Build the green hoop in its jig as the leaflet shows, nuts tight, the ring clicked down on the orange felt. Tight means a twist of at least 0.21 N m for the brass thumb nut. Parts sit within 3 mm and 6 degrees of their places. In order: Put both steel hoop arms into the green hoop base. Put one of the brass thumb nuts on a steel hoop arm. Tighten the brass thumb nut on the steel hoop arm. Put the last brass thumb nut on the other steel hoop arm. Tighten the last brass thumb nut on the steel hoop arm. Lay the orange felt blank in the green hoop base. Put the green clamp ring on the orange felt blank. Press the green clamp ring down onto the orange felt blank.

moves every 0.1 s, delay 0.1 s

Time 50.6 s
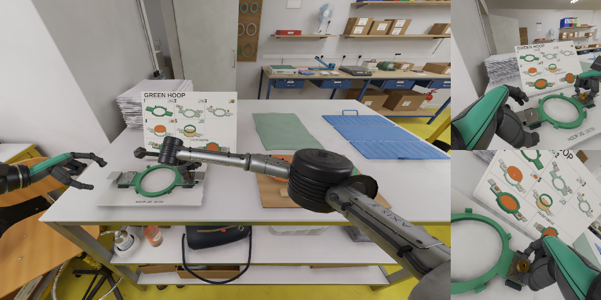C538 R465612355500600500509500600011t512528625i520564625m506545569r490541562l479540556e543556300 L398593338557579521499526403066t515494624i524413625m506413626r490459566l479461560e372534225 E500538

Rt503499499i498502500
Rt500496499i499505500
Rt497496500
Rt493498500i506502500
Rt486502500i512498500
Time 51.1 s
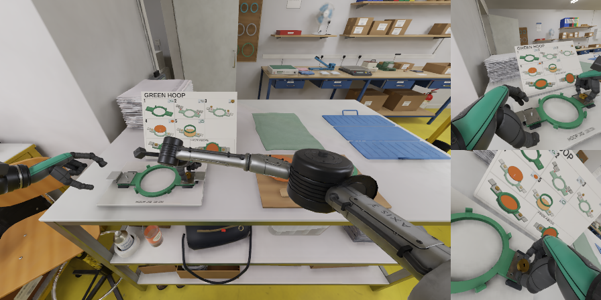C538 R465612355500600500509500600017t517525624i515568625m507545569r490541562l479540556e543556300 L398593338557579521499526403066t515494624i524413625m506413626r490459566l479461560e372534226 E500538

Rt483507500i516494500
Rt487509500i512492500
Rt497510500i504490499
Rt508514499i495486497
Rt513516497i490483494
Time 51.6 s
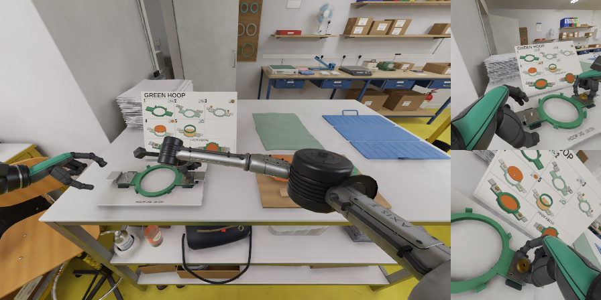C538 R465612355500600500509500600006t498532624i532561625m506545569r490541562l479540556e543556300 L398593338557579521499526403066t515494624i524413625m506413626r490459566l479461560e372534226 E500538

Rt515510499i491487495
hold
Rt515510498
Rt515512496i493487494
Rt515514495i492486493
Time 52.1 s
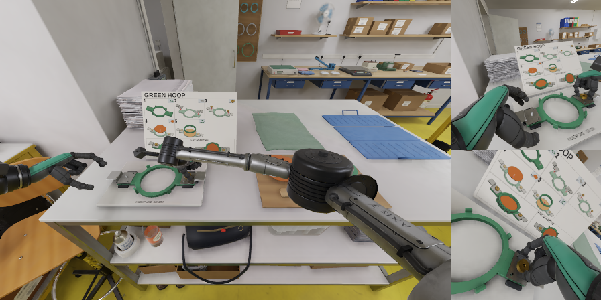C538 R465612355500600500509500600005t504532625i528560625m506545569r490541562l479540556e543556300 L398593338557579521499526403066t515494624i524413625m506413626r490459566l479461560e372534226 E500538

Rt515515494
Rt513517494i494484493
Rt512519494
Ri498482494
Rt503500499i497501500
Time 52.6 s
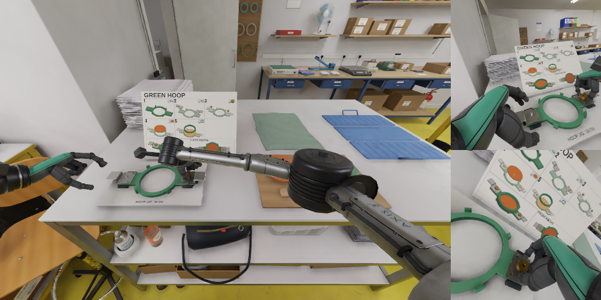C538 R465612355500600500509500600012t514528625i518564625m506545569r490541562l479540556e543556300 L398593338557579521499526403066t515494624i524413625m506413626r490459566l479461560e371534225 E500538

Rt501497499i498504500
Rt500496499i499505499
Rt496497500i503503500
Rt489500500i509500500
Rt484505500i515495500
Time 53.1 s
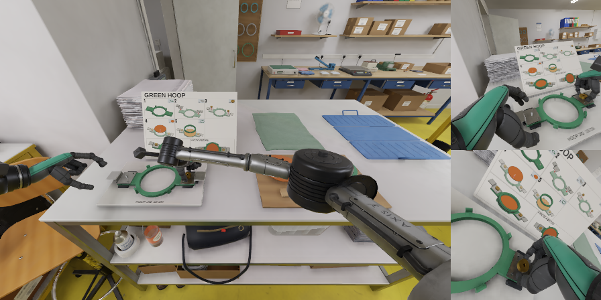C538 R465612355500600500509500600018t516524624i516569625m507545569r490541562l479540556e543556300 L398593338558579521499526403066t515494624i524413625m506413626r490459566l479461560e372534226 E500538

Rt485508500i515492500
Rt493509500i508491499
Rt504513500i498488498
Rt512516498i491484495
Rt513516497i490484494
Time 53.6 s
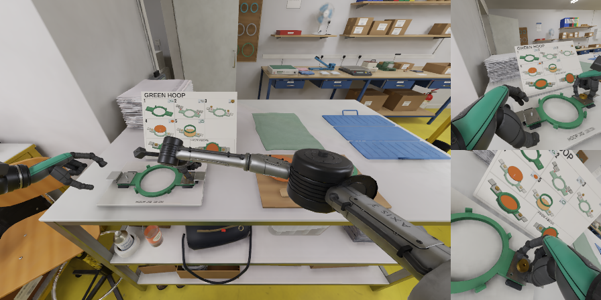C538 R465612355500600500509500600003t500534624i532559624m506545569r490541562l479540556e543556300 L398593338557579521499526403066t515494624i524413625m506413626r490459566l479461560e372534226 E500538

Rt514510498i492487495
Rt515510498
Rt515511497i492487494
Rt515513496
Rt515514495i492486494
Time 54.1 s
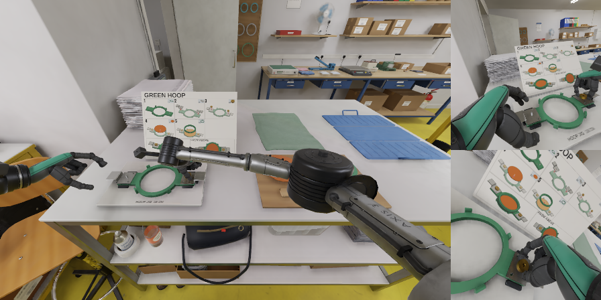C538 R465612355500600500509500600005t504532625i528560625m506545569r490541562l479540556e543556300 L398593338557579521499526403066t515494624i524413625m506413626r490459566l479461560e372534226 E500538

Rt514516494
Rt513518493i495483493
Ri496483493
Ri498483494
Rt502498500i498503500
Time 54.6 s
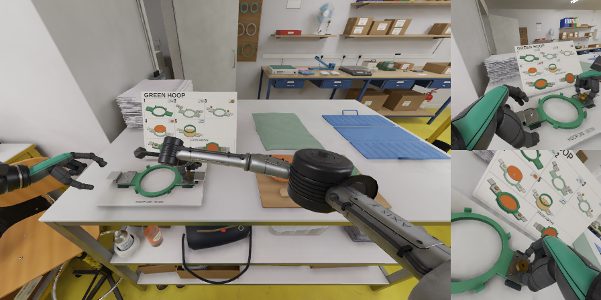C538 R465612355500600500509500600012t515528624i517564625m506545569r490541562l479540556e543556300 L398593338557579521499526403066t515494624i524413625m506413626r490459566l479461560e371534225 E500538

Rt500496500i499505500
Rt498496500i501505500
Rt492498500i507502500
Rt485503500i513497500
Rt483507500i515493500
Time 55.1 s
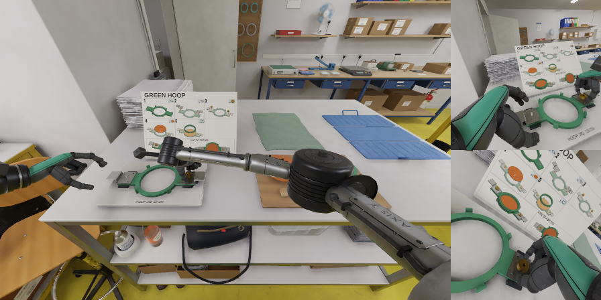C538 R465612355500600500509500600018t514524624i517569625m506545569r490541562l479540556e543556300 L398593338558579521499526403066t515494624i524413625m506413626r490459566l479461560e372534226 E500538

Rt489509500i511491500
Rt500511499i502489498
Rt510515498i494485496
Rt514516497i490483494
Rt515510499i492487496
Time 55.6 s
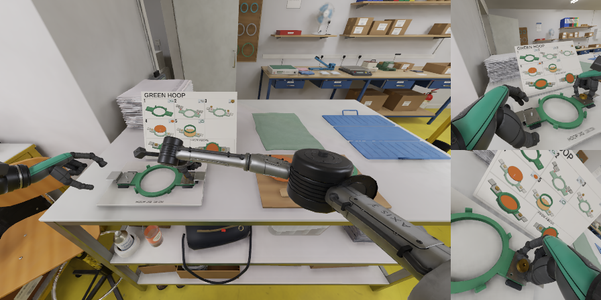C538 R465612355500600500509500600001t501535624i531558624m506545569r490541562l479540556e543556300 L398593338557579521499526403066t515494624i524413625m506413626r490459566l479461560e372534226 E500538

Ri492487495
Rt515510497i492487494
Rt514512496i491486493
Rt514514495i491486493
Rt514516494
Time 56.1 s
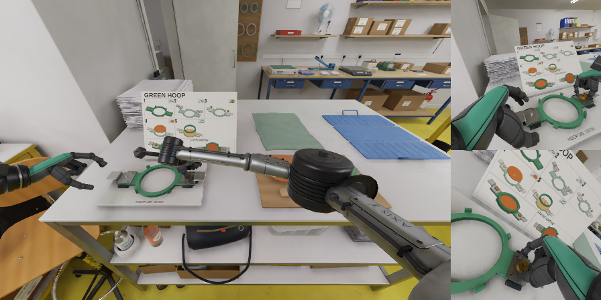C538 R465612355500600500509500600006t506531625i527561625m506545569r490541562l479540556e543556300 L398593338557579521499526403066t515494624i524413625m506413626r490459566l479461560e372534225 E500538

Rt513518494i494484494
Rt512519493
hold
Rt502499499i498501499
Rt500496500i499504500
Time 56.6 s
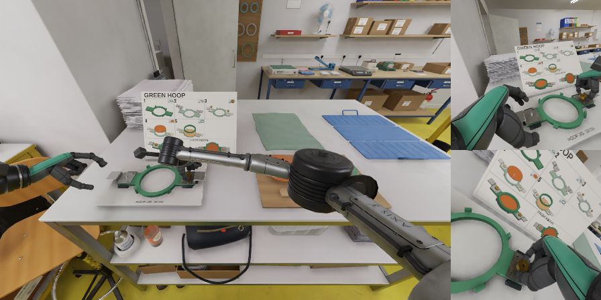C538 R465612355500600500509500600012t516528624i516564625m506545569r490541562l479540556e543556300 L398593338557579521499526403066t515494624i524413625m506413626r490459566l479461560e371534226 E500538

Rt499496500i499505500
Rt495498500i505503500
Rt488501500i511499500
R501500500t484506500i516494500
Rt485508500i513492500
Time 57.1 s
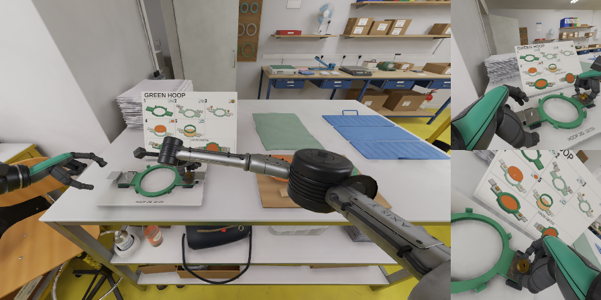C538 R465612355500600500509500600018t511524624i520569625m506545569r490541562l479540556e543556300 L398593338558579521499526403066t515494624i524413625m506413626r490459566l479461560e372534226 E500538

Rt495510499i505491499
Rt506513499i496487497
Rt513517498i491484495
Rt515510499
Ri492487495
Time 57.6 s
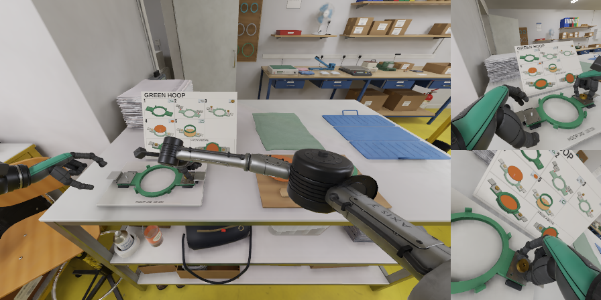C538 R465612355500600500509500600001t501535624i531559625m506545569r490541562l479540556e543556300 L398593338558579521499526403066t515494624i524413625m506413626r490459566l479461560e372534225 E500538

Rt515510498
Rt514512497i492486494
Rt514513495i492486493
Rt514515494i492485493
Rt514516494i493484493
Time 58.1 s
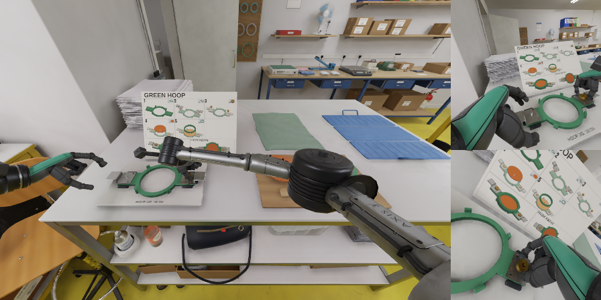C538 R465612355500600500509500600007t506531625i526562625m506545569r490541562l479540556e543556300 L398593338557579521499526403066t515494624i524413625m506413626r490459566l479461560e372534225 E500538

Rt512518494
Rt511519494i498482494
Rt503500499i497501500
Rt502498499i498503500
Rt501496499i499505499
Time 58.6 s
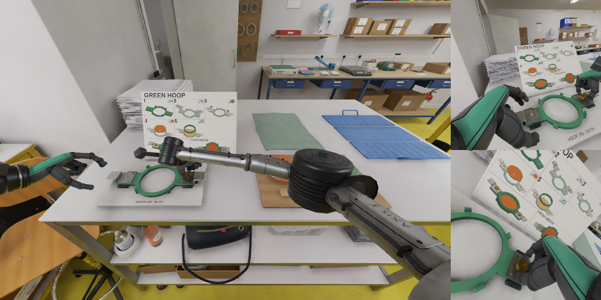C538 R465612355500600500509500600012t516527625i516565625m506545569r490541562l479540556e543556300 L398593338557579521499526403066t515494624i524413625m506413626r490459566l479461560e371534226 E500538

Rt498497500i502503500
Rt491499500i509501500
Rt484504500i514496500
Rt484508500i515492500
Rt491509500i509491500
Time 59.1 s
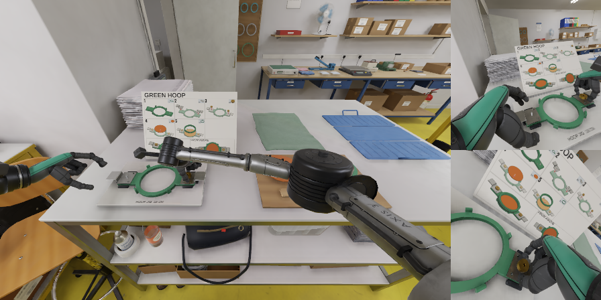C538 R465612355500600500509500600017t508525624i524568625m506545569r490541562l479540556e543556300 L398593338558579521499526403066t515494624i524413625m506413626r490459566l479461560e372534226 E500538

R498500499500500501500t501512499i500488498
Rt511515498i492485495
Rt513516498i490483494
Rt515509499i492487495
Rt515510499
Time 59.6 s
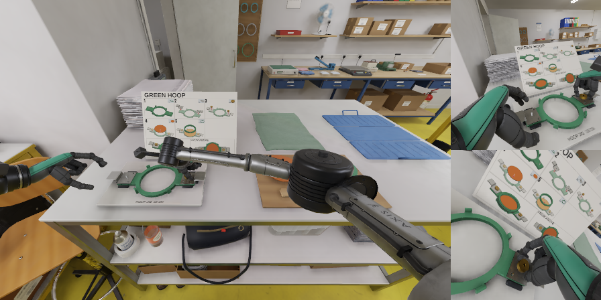C538 R465612355500600500510500600001t501535624i530559625m506545569r490541562l479540556e543556300 L398593338558579521499526403066t515494624i524413625m506413626r490459566l479461560e372534226 E500538

Rt515510497i492487494
Rt515512496
Rt515514495i492485493
Rt514516494i493485493
Rt513518494i494484493
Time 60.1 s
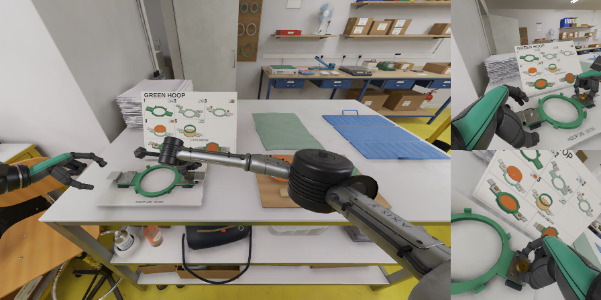C538 R465612355500600500510500600008t507530624i525562625m506545569r490541562l479540556e543556300 L398593338557579521499526403066t515494624i524413625m506413626r490459566l479461560e372534225 E500538

Rt511519493i496483493
Rt509520493i498482494
Rt502499499i497502500
Rt501496500i499505500
Rt499496500i501505500
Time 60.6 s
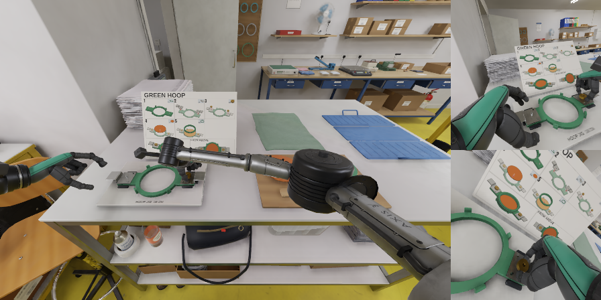C538 R465612355500600500510500600012t517528624i515565625m507545569r490541562l479540556e543556300 L398593338557579521499526403066t515494624i524413625m506413626r490459566l479461560e371534226 E500538

Rt494498500i506502500
Rt487502500i512498500
Rt483506500i515493500
Rt487509500i512491500
Rt497510500i504490499
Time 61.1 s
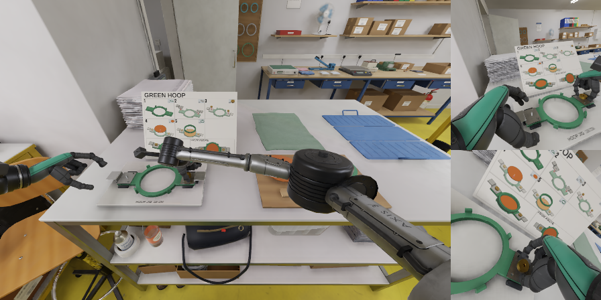C538 R465612355500600500510500600015t504526624i527567625m506545569r490541562l479540556e543556300 L398593338557579521499526403066t515494624i524413625m506413626r490459566l479461560e372534226 E500538

Rt508514499i495486497
Rt514516497i491484494
Rt515509499i492487495
Rt513507499
Rt514508498i492488495
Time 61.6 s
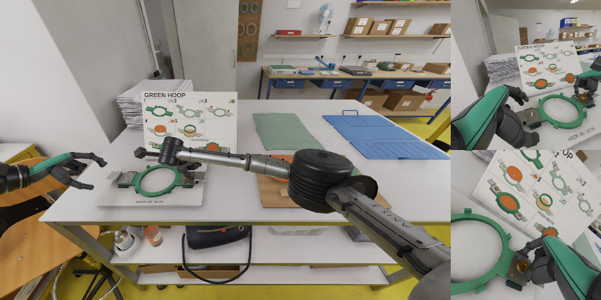C538 R465612355500600500510500600000t503537624i530558625m506545569r490541562l479540556e543556300 L398593338558579521499526403066t515494624i524413625m506413626r490459566l479461560e372534225 E500538

Rt514510497i492487494
Rt514512495i492486493
Rt514514495i493485493
Rt514515494i494484493
Rt512517494i495483494
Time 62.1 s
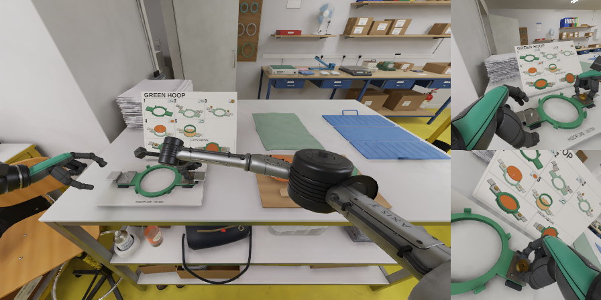C538 R465612355500600500510500600008t508531624i523563625m506545569r490541562l479540556e543556300 L398593338557579521499526403066t515494624i524413625m506413626r490459566l479461560e372534225 E500538

Rt511519494
Rt503499500i497501500
Rt501497499i499504499
Rt500495499i500505499
Rt497497500i504503500
